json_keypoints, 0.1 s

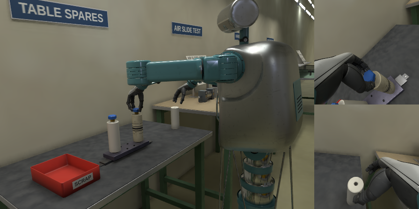R 587 -258 187, 22 38 -90, 87 -49 0, 80, tips 15 -1 124, 21 94 125, 4 94 125. L 578 162 216, 0 -1 -100, -100 4 0, 31, tips 14 -23 124, 22 -70 125, 4 -70 125. Camera -267 1068 472, 60 -77 -19, -79 -61 -5
{"right": {"points": [560.8, -304.1, 294.9, 543.3, -233.2, 187.3, 630.2, -282.6, 187.2], "thumb": [15.1, -0.8, 124.1], "index": [20.9, 94.3, 125.2], "middle": [4.1, 94.0, 125.4]}, "left": {"points": [577.5, 163.2, 336.2, 552.1, 163.3, 216.1, 603.4, 161.2, 216.2], "thumb": [14.2, -23.5, 123.9], "index": [21.6, -69.9, 125.4], "middle": [3.8, -69.7, 124.9]}}

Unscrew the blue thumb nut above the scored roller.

{"right": {"points": [560.8, -304.6, 294.9, 543.5, -233.7, 187.4, 630.2, -283.0, 187.1], "thumb": [15.0, -0.5, 124.9], "index": [21.2, 94.3, 125.5], "middle": [4.2, 94.2, 125.4]}, "left": {"points": [578.9, 162.3, 336.2, 562.3, 153.3, 216.3, 594.8, 169.5, 216.1], "thumb": [18.2, -42.5, 119.0], "index": [20.6, -56.9, 121.4], "middle": [3.8, -63.7, 122.9]}}
